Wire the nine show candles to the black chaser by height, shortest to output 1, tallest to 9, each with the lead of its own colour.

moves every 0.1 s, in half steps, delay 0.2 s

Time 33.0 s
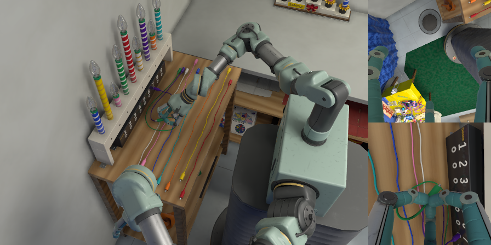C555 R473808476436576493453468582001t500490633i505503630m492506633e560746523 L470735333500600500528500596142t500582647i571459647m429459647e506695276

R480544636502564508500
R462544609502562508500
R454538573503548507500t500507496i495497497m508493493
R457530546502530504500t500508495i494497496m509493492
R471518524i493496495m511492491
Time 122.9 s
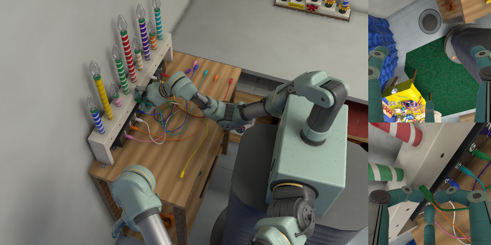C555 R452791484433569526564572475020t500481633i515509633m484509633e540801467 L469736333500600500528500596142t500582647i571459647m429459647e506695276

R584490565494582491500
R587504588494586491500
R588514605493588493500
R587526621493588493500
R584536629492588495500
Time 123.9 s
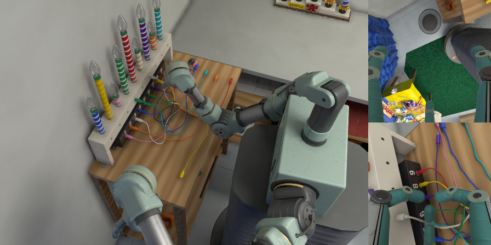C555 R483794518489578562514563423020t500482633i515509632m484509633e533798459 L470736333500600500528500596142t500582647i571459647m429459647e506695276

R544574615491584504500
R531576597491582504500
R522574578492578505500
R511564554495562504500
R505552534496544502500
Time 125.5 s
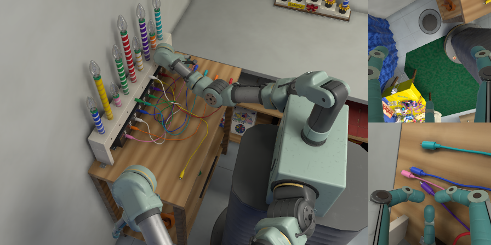C555 R496819550536584541445555437020t500482633i515509632m484509633e528779481 L470735333500600500528500596142t500582647i571459647m429459647e506695276

Rt500505500i496498500m505498500
R503512502t500499500i496498500m505498500
R503512499499500502500t500499500i496498500m504498500
Rt500501500i498499499m502499499
Rt500504498i495498496m504497496
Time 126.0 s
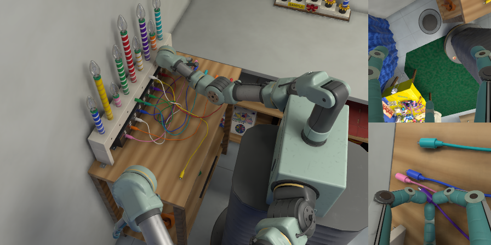C555 R497824553537583541445555438011t500486632i512507633m489507633e530779484 L470735333500600500528500596142t500582647i571459647m429459647e506695276

hold
Ri495498497
Rt500503500
hold
hold
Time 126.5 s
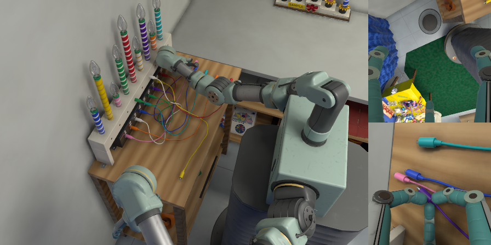C555 R497825553536584541444555437009t500487630i511506632m489505632e530780484 L470736333500600500528500596142t500582647i571459647m429459647e506695276

R504496500500498500500
R508478498500494500500
R514456492501478498500
R523434486503462499500t500501500i496498497m505498497
R532418475504446498500t500502499i495498497m506498497
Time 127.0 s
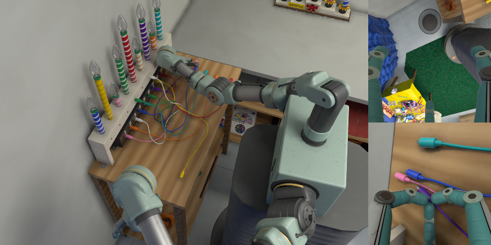C555 R497824553536584541445555437007t500488630i510505632m490505631e530780484 L470736333500600500528500596142t500582647i571459647m429459647e506695276

R538408465507434497500t500503499i494497497
R538402455508428495500t500503499i494497496m507497496
R534402446509424496500t500503499i493497495m508497495
R524406439508422498500t500503499i492497494m509497494e531544470
R514414433508420498500t500503499i491496494m509497494
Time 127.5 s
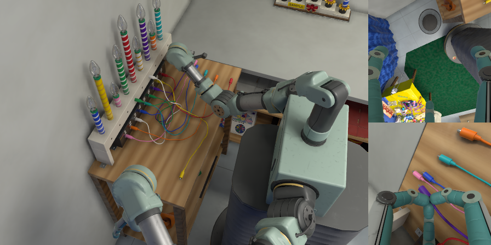C555 R502809549521582553469557424003t500491630i509504631m491503632e536793476 L470735333500600500528500596142t500582647i571459647m429459647e506695276

R499424433510420499500t500504499i490496493m510496493
R485436434509420501500i489496493m511496493
R470450439509422501500
R457462445508422503500t500504498i489495492m511495492
R446476454508422503500m512495492
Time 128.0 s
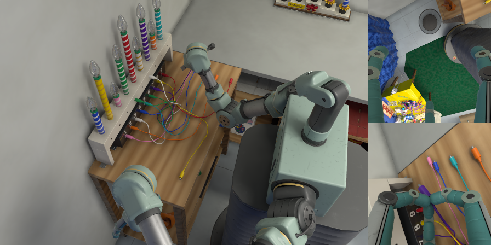C555 R503792537490579561512562422002t500493629i509504632m491503632e541800470 L470735333500600500528500596142t500582647i571459647m429459647e506695276

R438490463507420504500i488495492
R432502473507420504500
R429514486506420506500
R428522497505422508500
R434526508503424507500e560494581
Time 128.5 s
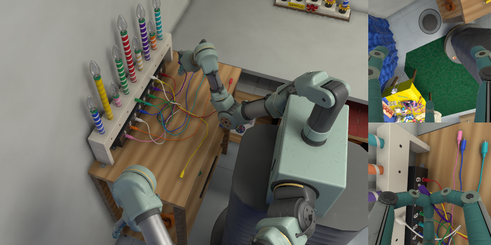C555 R491787528459575551548566442002t500493630i509503633m491503633e543802471 L470736333500600500528500596142t500582647i571459647m429459647e506695276

R441526515503438507500e544488565
R447524516501458506500
R463518514
R477512509
hold
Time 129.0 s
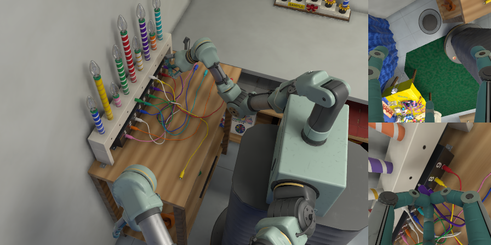C555 R478791528437573529566569470002t500493630i509503633m491503633e553801484 L470735333500600500528500596142t500582647i571459647m429459647e506695276

R499502502
hold
hold
R494500501503498507500
R488500504504498512500
R481500507504498512500
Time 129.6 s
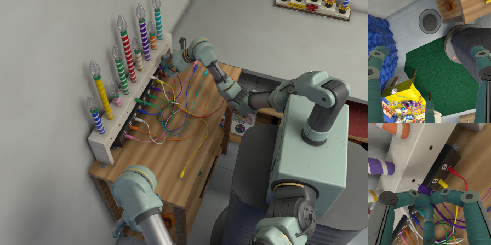C555 R474793529436572526567569473002t500493630i509503633m491503633e553800485 L470735333500600500528500596142t500582647i571459647m429459647e506695276

R480500509
R477500509
R476500511
R475500510
R472500511
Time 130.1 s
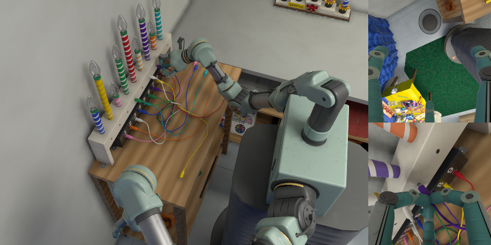C555 R471793530432568527563573475001t500493630i509504633m491503633e554801486 L470735333500600500528500596142t500582647i571459647m429459647e506695276

R475500510
R479502508
hold
Rt500503499
hold
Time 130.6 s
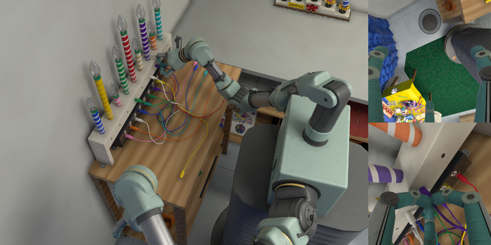C555 R469792531432568527563573475002t500495629i509506632m491506632e553799487 L470735333500600500528500596142t500582647i571459647m429459647e506695276

hold
R496502502t500501500i490493493m511493493e493498496
R503500499t500495501i496497496m504496496e496502495
R507500497t500489503i503501499m497501499
R512496496t500488503i506503500m494503500
R527486491498508499500t500489504i507503501m493504501
R551474487499518497500t500495502m495503501
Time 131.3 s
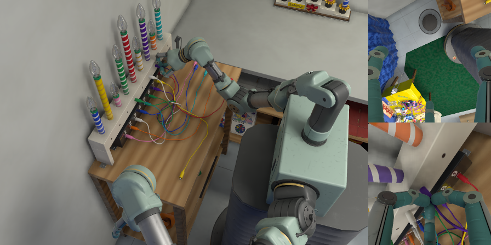C555 R468792531431568527563574475007t500489630i510506631m490506631e552799486 L469736333500600500528500596142t500582647i571459647m429459647e506695276

R584468480497540493500t500499501i502501501m498501501e481514459
R615472478494562491500e465520428
R645488480492580490500e456526401
R666504484490588489500
R677524489489588488500
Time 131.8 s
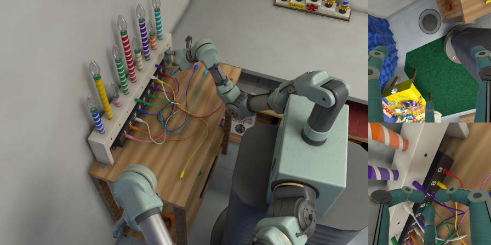C555 R481788529440570539558571461020t500482633i516509633m485509633e551802482 L470735333500600500528500596142t500582647i571459647m429459647e506695276

R681540494488588490500e477524398
R679556497486586491500e489524405
R675568499485586493500e501524416
R667582501484588495500e520528435
R655592505484590495500
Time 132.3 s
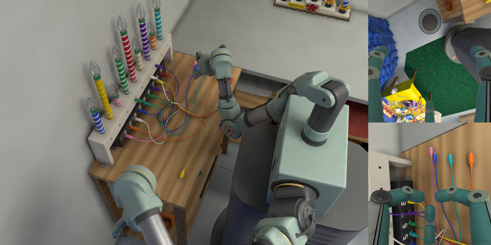C555 R515793528473576559530565430020t500483633i516509633m485509633e546807462 L470736333500600500528500596142t500582647i571459647m429459647e506695276

R631598509485590498500
R604598511485586498500
R569586510489568498500
R541566509493548500500
R520542506496528500500
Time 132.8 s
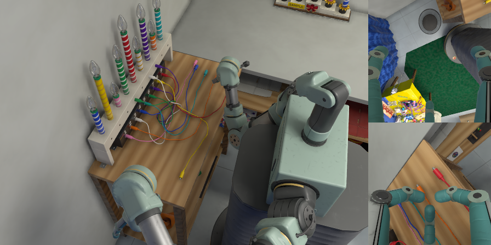C555 R542810529508583556485556419020t500483633i516509633m485509633e552813452 L470735333500600500528500596142t500582647i571459647m429459647e506695276

R511522502
hold
hold
hold
hold
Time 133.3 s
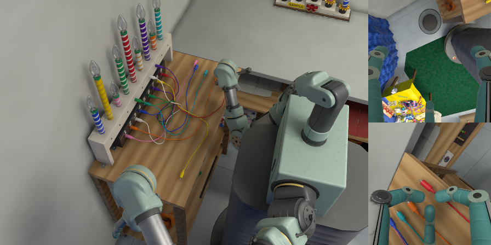C555 R546817530518584551472554421020t500483633i516509633m485509633e554814451 L470735333500600500528500596142t500582647i571459647m429459647e506695276

R507520519
R510536532502498501500
R513550536
R511550528t500505500i496498500m504498500
R506540513500498500500t500506500i495497500m505497500
R503524507
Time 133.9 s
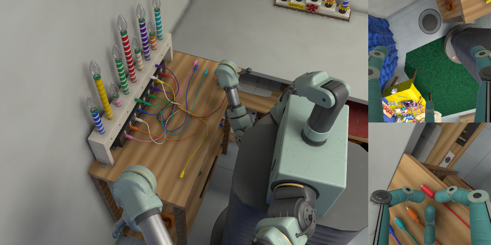C555 R547822534517584552473554421020t500483633i516509633m485509633e558816453 L470735333500600500528500596142t500582647i571459647m429459647e506695276

R502514501t500499500i495497500m505497500
Rt500499500i499499499m501499499
Rt500503498i495498496m504498496
Ri495498496m504498496
hold
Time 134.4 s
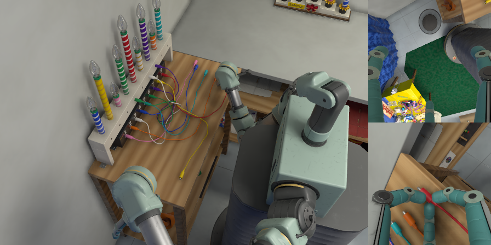C555 R547825535517583552473555421012t500485632i512506633m489506633e562817454 L470736333500600500528500596142t500582647i571459647m429459647e506695276

hold
R503496499
R503478499500494500500
R498450496503480499500
R490420489504462500500i496498498m504498498
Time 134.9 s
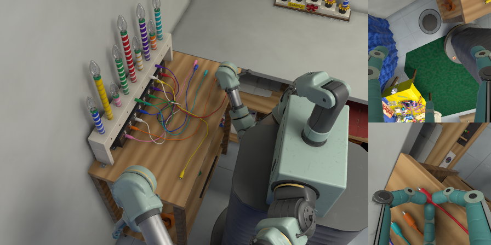C555 R547824535517584552473555421009t500487631i511506632m489506632e562817454 L470736333500600500528500596142t500582647i571459647m429459647e506695276

R471398475507444500500t500502499i495498497m505498497
R450388459507434500500m506498497
R425392443510432499500t500503499i494497496m506497496
R404400430510436499500i493497495m507497495e401448462
R388414422509440501500t500503499i492497495m508497495e404446449
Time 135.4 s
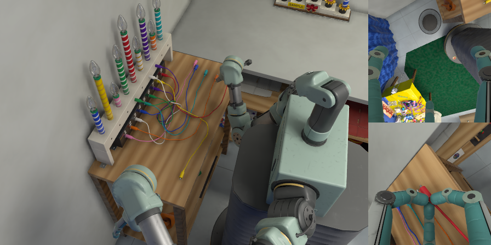C555 R542808531501582557497557418005t500489630i510505632m491504632e556815454 L470735333500600500528500596142t500582647i571459647m429459647e506695276

R379426419506442502500i493498496m507498496e415448444
R372440417506446502500e434456447
R368450417506448502500
R362462418507448504500t500502500i492497495m508497495
R357470419507448504500
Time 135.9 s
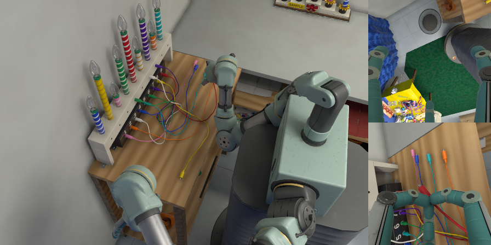C555 R519792516478579558529562427003t500492629i509504632m491503632e539805446 L470735333500600500528500596142t500582647i571459647m429459647e506695276

R354482424506446506500
R349492431506442506500
R349504443506438506500t500502499i491497494m509497494e504502528
R352514454505434508500t500503499i490496494m510496494e511508557
R366524472505432508500t500504498i489496492m511495492
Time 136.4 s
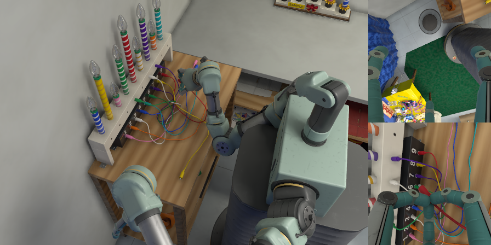C555 R490787501456575549551566444002t500492630i509503632m491503632e534802439 L470736333500600500528500596142t500582647i571459647m429459647e506695276

R386530490503434507500i489495492
R412530504501450506500t500505498i488495492m512495492
R438526513500468504500
R464518513500484504500i488495491m512495491
hold
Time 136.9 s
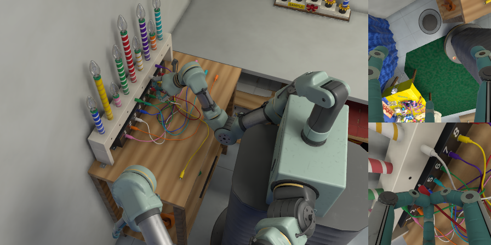C555 R465791496438573529566569470001t500493630i509503633m491503633e537803452 L470736333500600500528500596142t500582647i571459647m429459647e506695276

hold
hold
R502502501
hold
hold
hold
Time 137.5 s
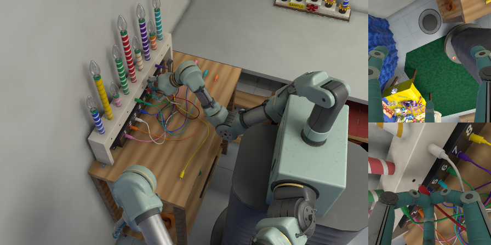C555 R462793497435572526566570473001t500493630i509503633m491503633e539804458 L470735333500600500528500596142t500582647i571459647m429459647e506695276

R495502504505498510500
R487502506509498520500
R483502508509498520500
R482502510
R478500512
R476502511e489488510
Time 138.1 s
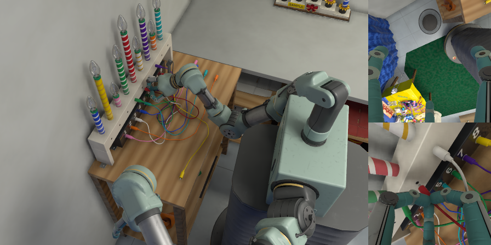C555 R459793498430565528561576476001t500493630i509503633m491503633e543806461 L470735333500600500528500596142t500582647i571459647m429459647e506695276

R474500512
R473500513
R475500513499500502500
hold
R486502508
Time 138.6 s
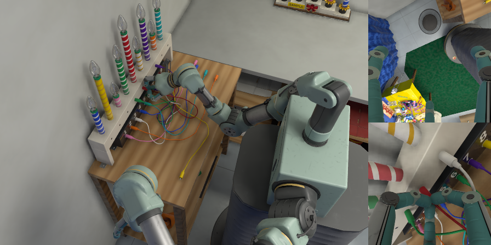C555 R456792500429564529560577477002t500495629i509505633m491505633e543805463 L470735333500600500528500596142t500582647i571459647m429459647e506695276

hold
hold
hold
Re502492523
R486502508e513490551
Re525486580
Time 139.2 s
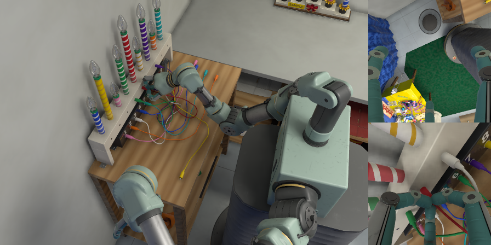C555 R456792500429564529560577477002t500495628i509506632m491506632e542804463 L470735333500600500528500596142t500582647i571459647m429459647e506695276

Re532478596
Re534470604
Re533462606
Ri487491492m513491492e529454604
Re527446600
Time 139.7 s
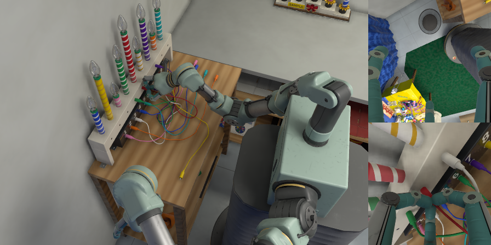C555 R455792500429564529560577477002t500496628i509507632m491507632e548803476 L470735333500600500528500596142t500582647i571459647m429459647e506695276

Re525440596
Re521434591
Re517430586
Re514426580
Re509422572
